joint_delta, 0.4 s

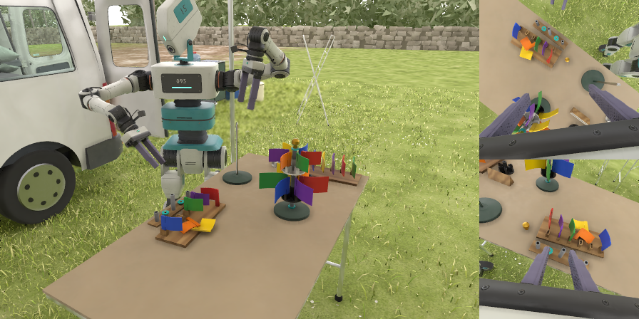R joints 81 34 -87 84 -77 48 -38, 572 -9 980, 20 65 -73, 98 -20 9, 42. L joints 118 56 -87 77 -70 110 -40, 481 345 1216, 7 -19 -98, -93 -36 0, 128. Torso joints 404. Base. Camera 1844 446 1527, -92 -9 -38, -9 100 -1

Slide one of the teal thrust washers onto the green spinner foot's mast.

R380395556297542375423500 L500501500500500499500500 B500500500
